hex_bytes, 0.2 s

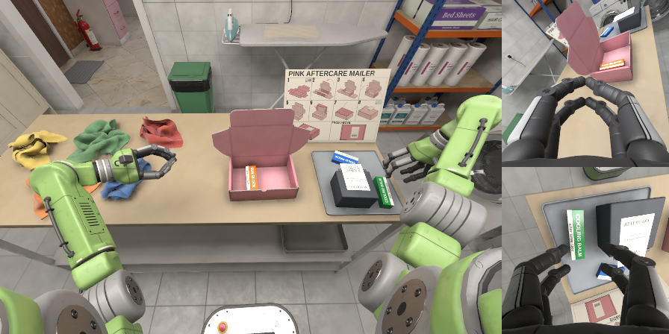R 485 566 422, -24 97 3, -96 -24 13, 50, tips 18 -33 147, 18 33 147, -18 33 146, -18 -33 146. L -243 485 412, 78 35 53, 29 54 -79, 0, tips 18 6 146, 18 -7 146, -18 -6 146, -18 7 146. Base. Head -3 52. Camera 1506, 0 78 62, 100 0 0

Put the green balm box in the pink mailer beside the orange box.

89E7A99C57FE7FE81D9AC800800800800800800800800800800800800800800800800800800FFF800800800800800800800800800800800800800800800800800
